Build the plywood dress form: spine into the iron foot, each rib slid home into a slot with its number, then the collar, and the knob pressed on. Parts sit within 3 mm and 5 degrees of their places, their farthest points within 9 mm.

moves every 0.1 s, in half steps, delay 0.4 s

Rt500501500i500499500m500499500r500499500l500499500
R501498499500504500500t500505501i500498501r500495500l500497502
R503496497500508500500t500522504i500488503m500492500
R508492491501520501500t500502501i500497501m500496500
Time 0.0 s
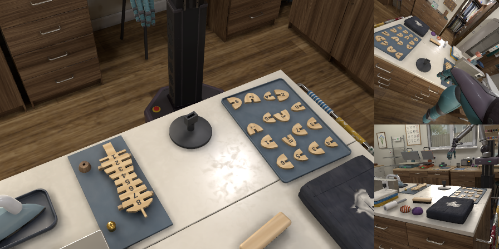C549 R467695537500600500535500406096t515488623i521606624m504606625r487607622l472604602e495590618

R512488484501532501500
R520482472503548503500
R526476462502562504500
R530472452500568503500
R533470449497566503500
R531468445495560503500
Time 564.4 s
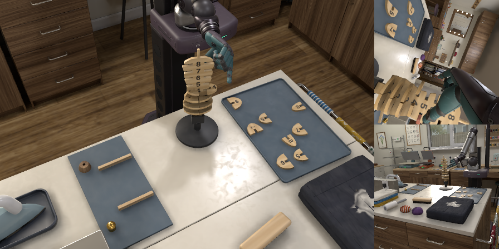C549 R520709476464535414591494459071t515488623i515604624m506543574r491540566l479539560e505622587

R461552543463450515500
R469548531465466512500
R478538513472480510500
R487524502481490507500
R494514497
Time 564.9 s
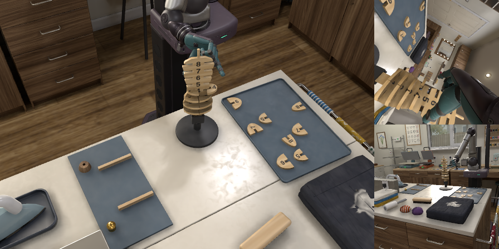C549 R514710480495520402600496494071t515488623i515604624m506543574r491540566l479539560e512623567

hold
hold
hold
hold
hold
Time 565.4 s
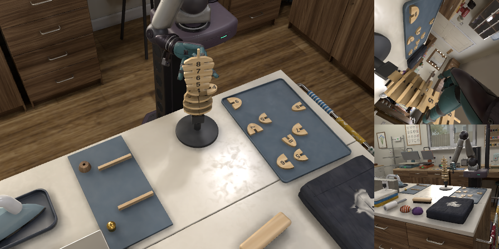C549 R510718484513502401599504513071t515488623i515604624m506543574r491540566l479539560e511633541

hold
R501498501
hold
hold
hold
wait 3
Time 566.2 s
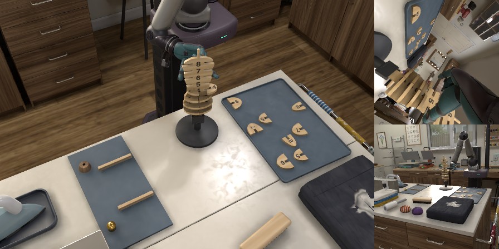C549 R510718484513501401599504513071t515488623i515604624m506543574r491540566l479539560e511633540

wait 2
Rt500498499i500506498m499501504r500500501
Rt500490496i502514494m498511522r499500511l500500502
Rt498483490i504520488m497542539r496520538l499504526
Rt501480487i505517488m498573531r494560546l495535545
Rt501486488i504513488m500569510r495587522l491576527
Rt500493492r499567499l490579495
Rm501519492r503532489l495547479
Rr503510494
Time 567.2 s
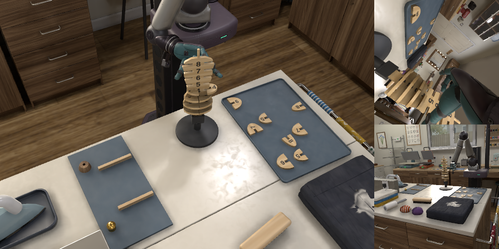C549 R510718484513501401599504513096t514474616i518620617m503569609r488549596l478539578e511633540

Rt500503503i500495504m500498503r502497504l503496504
R501500496t500511510i500488510m500489510r500489509l503492508
R501500487t500511509i500489509r500488510l502492508
R503500476t500511507i500488508m500489508r500487509l501490508
R505500464i500488508m500488508r500487508l500490508
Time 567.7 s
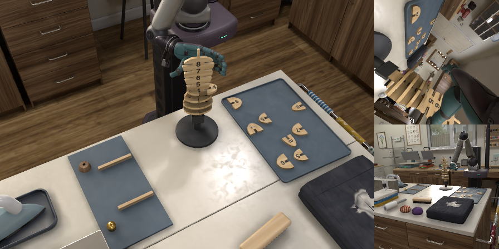C549 R510718484513501401599504513096t515464606i521630607m504629608r487629605l469623586e511633540

R506500457t500504503i500489507m500489507r500493504l500495504
R506500454t500503502i500493504m500495503r500495502l500496503
R506498460t500504503m500497501
R504498469499500499500t500506503
R503498479t500506501i500495502m500497501
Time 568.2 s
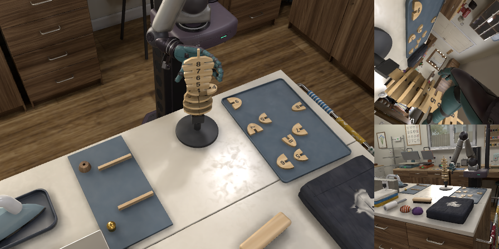C549 R511718480513501401599504513096t515478617i521612622m504611623r487610620l472608600e512633540

R501500490t501500500i500499500m499500500
Rt500503501m499500500
Rt500510503i500496501m500498500r500494500l500496502
R501498501500500503500t500522505i499489503m500493501r500498500l500498501
R504498504499498507500t500526505i499486504m500491501r500494500l500496502
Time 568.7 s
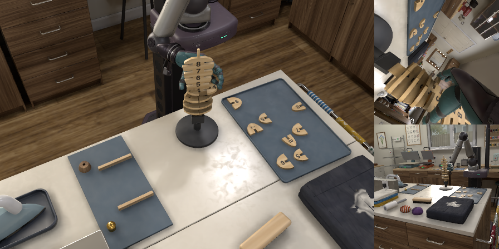C549 R512718473514501401599504514096t515486622i521604625m504606625r488607621l472605602e513635538

R504498501t500497500i500499501m500499500r500499500l500499501
R506500500503498505500t500494499
R503500497t500493498l500501500
Ri501500500
Rt500499500
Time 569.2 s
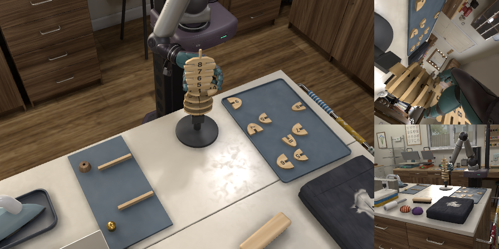C549 R512718473514501401599506514088t515498626i520603625m504599626r488602621l472601604e513635538

Rt500501501
hold
hold
R497498500499502499500t500498500i501504499m500503500r500503500l500503498
hold
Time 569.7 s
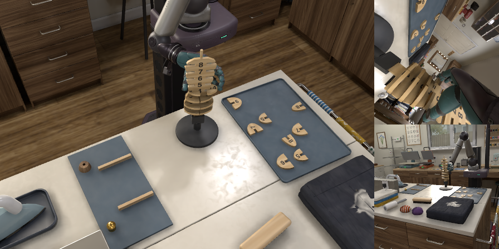C549 R513718472514503401599507515096t515490624i521601626m504602626r488602621l472601604e514634539

R497498500500502497500i500504499
R497498500500502497500t500504501i500497500m500496500r500496500l499500500
Ri499496501
R497498503i500496501
R497498503501498499500t500505501i500496501m500501500r500496500l500499501
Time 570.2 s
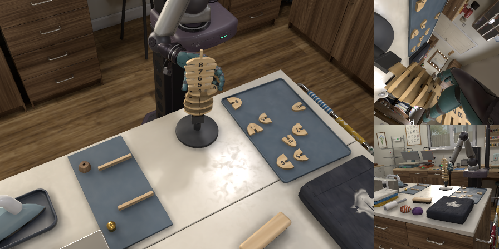C549 R513718472514502401599507514096t515489623i522604625m504605626r488605621l473600604e514634539

R495498503t500512502i500493502m501500500
R494498500501498499500t500523503i499487503m500496501
R496498502501498499500t501534501i499480503m500492500
Ri499478503m500493500
Rt501527498i500478501m500495499r500498500l500499501
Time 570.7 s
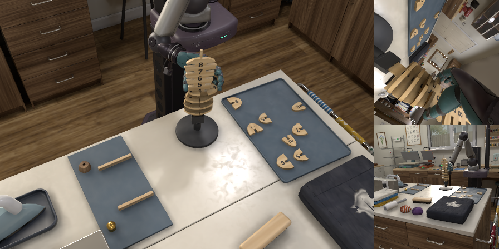C549 R512718472514502401599506514092t515495625i521601625m504601626r488599621l472598606e514634539

Rt501527498i500478501m500496500r500497500l500498501
Rt501525497r500496500l500497501
Rt501521498i500484501m500499500
Rt500490497i501500499m500506499r500502500l500503499
R497500503499500504500t500489497i501500499
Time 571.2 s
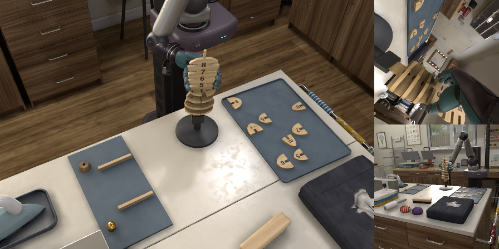C549 R512717472514503401599504515074t515506626i520597626m504592625r488597621l472597606e513634539

R495502503499498507500t500494499i501501500m500499500r500496500l500499500
Rt500506501i500498501m500494500r500493500
Rt501516502i500493502m500492500
Rt501523501i500487502m500493500l499501500
Rt500498500i501495500m500503501r500504500l499506498
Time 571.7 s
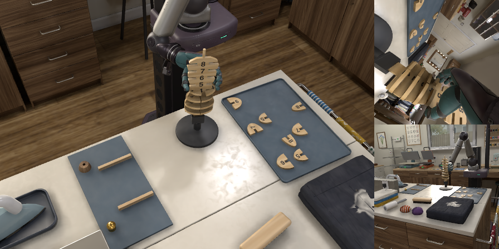C549 R512718472515503401599505515084t515497624i521597625m504596625r488596621l473595607e513634539

Rt500496499i501494500m500506500l499506498
Rt500495499i501492500
hold
Ri501494500
hold
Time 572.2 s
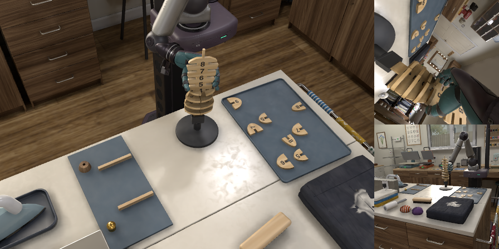C549 R511718472515503401599507516076t515502625i521597625m504590626r488592621l473592608e513634539

R497500500499502501500t499501500i501495500
R497500503496504502500t499502500
R496500504494506500500t499503500i500495501
R495500506
Rt499504500
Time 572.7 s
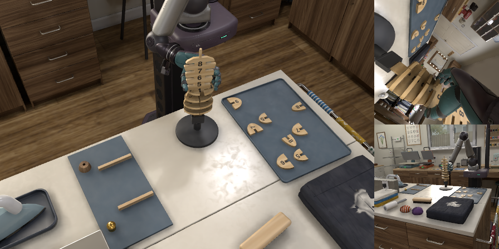C549 R512718472515503401599507516080t516498624i521593625m504593625r488593621l472594607e513634539

hold
R499500501499500501500t499504501r500496500l500497501
R499500501t500508501m500498500r500494500l500495502
Rt500513501i500492501m500497500
R496500502499500501500t500519500i500489501m500496500
